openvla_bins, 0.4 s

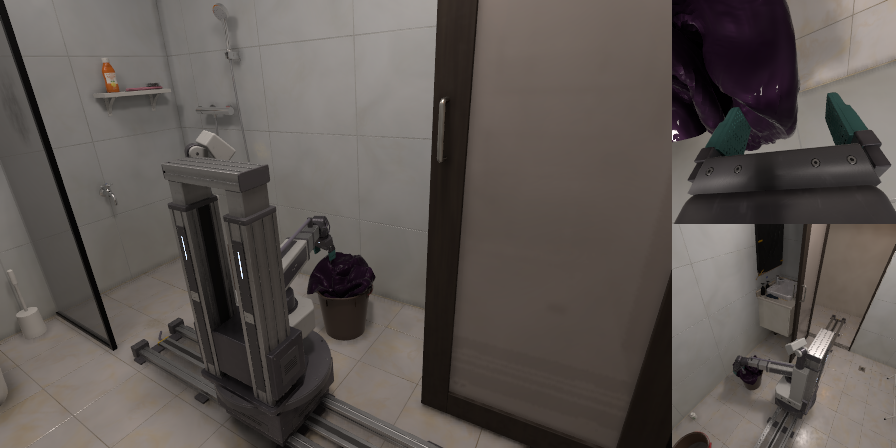R -57 150 1927, 12 85 51, -74 -27 62, 94. Base. Camera 1228, -5 -93 -37

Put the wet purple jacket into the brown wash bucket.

130 158 140 128 128 128 255 128 128 128
